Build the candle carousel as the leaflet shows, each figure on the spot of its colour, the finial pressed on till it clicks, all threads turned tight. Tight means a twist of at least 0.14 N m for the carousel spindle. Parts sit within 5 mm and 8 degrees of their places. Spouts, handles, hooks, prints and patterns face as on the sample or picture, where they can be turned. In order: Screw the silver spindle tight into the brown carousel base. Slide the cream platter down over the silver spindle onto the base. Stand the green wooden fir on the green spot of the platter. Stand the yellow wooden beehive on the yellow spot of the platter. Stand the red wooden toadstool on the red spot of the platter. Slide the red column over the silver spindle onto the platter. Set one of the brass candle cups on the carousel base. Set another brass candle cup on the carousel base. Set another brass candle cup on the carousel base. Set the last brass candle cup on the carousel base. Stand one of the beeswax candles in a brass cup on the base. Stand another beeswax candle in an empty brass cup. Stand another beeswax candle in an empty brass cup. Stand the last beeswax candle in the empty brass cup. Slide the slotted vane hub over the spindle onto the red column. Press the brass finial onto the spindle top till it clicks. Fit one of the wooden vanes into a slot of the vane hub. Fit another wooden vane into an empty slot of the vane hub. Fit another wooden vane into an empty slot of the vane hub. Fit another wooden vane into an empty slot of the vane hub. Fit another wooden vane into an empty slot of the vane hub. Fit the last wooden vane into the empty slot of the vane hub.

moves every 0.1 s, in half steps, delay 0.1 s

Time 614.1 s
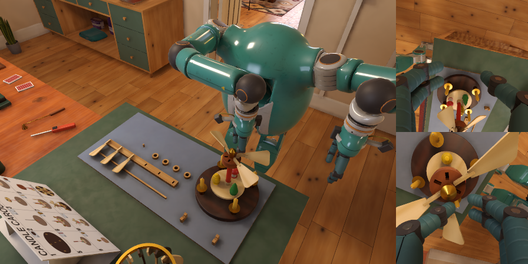C543 R532649391501599515506485599016t500482646i512516646m488516647e489602443 L590636358500600500457500410050t500534645i512467647m488467647e658596383

R501516496
R501516496
R501518499
R500522500
R500522500
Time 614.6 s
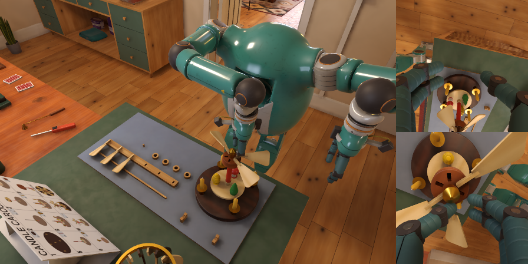C543 R532653390501599515507485599014t500485644i512516646m488516647e489602442 L590636358500600500457500410050t500534645i512467647m488467647e658596383

R501516501
Rt500497501
Rt500495502
hold
Rt500493503
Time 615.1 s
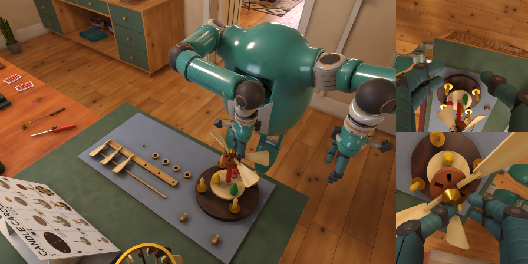C543 R532654391501599515507485599012t500486644i512516646m488516647e488603442 L590636358500600500457500410050t500534645i512467647m488467647e658596383

hold
Rt500492503
R500504506t500492503
R500496508
R501484507t500492503
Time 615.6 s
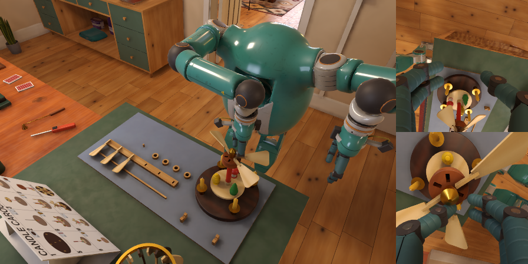C543 R532653391501599515507485599017t500482646i512516646m488516647e488603443 L590637358500600500457500410050t500534645i512467647m488467647e657596383

R500470503t500491502i500503500m500503500
R497452503500502500500t500499499
R489444506500508500500t500503498e499458510
R456460516500524500500e465454527
R422488525499542501500e430476543
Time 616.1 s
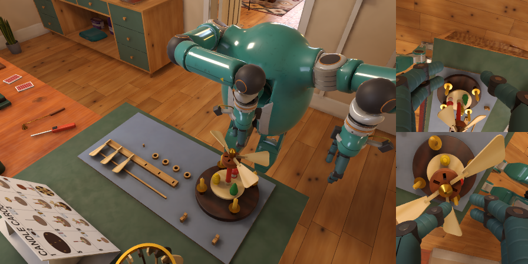C543 R528642393502599515516485598023t500479646i512518646m488519647e485594446 L591636358500600500457500410050t500534645i512467647m488467647e658596383

R406512531499552501500e413498552
R404524532497554503500
R404532532497554503500
R407532532497552503500
R408540531500550503500
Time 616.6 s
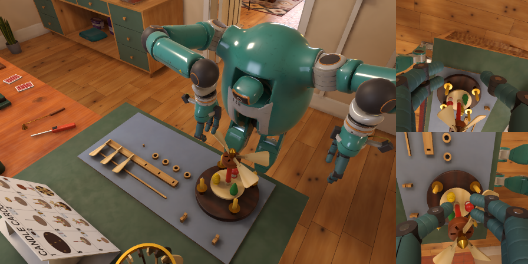C543 R502648402506599509561489578022t500479645i512518646m488519647e462597461 L590636358500600500457500410050t500534645i512467647m488467647e658596383

R410548529500550503500e447516557
R414552528500548503500e454514556
R415554529501548504500e457528553
R417558528501546504500
R415554526501546504500
